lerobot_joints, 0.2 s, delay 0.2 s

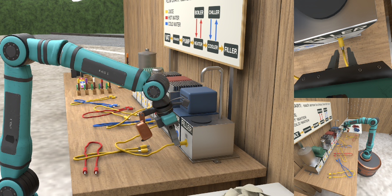R joints 31 3 106 10 55 150, 657 -322 68, 32 -3 -95, -10 -99 0, 25. Base. Camera 172 -1426 536, 31 92 -24, 95 -32 -1
{"j1.pos": 31.0, "j2.pos": 2.8, "j3.pos": 105.5, "j4.pos": 9.8, "j5.pos": 54.7, "j6.pos": 150.4, "grip.pos": 22, "forward.pos": 0.0, "left.pos": 0.0, "turn_left.pos": 0.0}

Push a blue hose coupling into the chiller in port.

{"j1.pos": 32.5, "j2.pos": -0.7, "j3.pos": 102.3, "j4.pos": 8.6, "j5.pos": 62.5, "j6.pos": 151.6, "grip.pos": 22, "forward.pos": 0.1, "left.pos": 0.0, "turn_left.pos": 0.0}
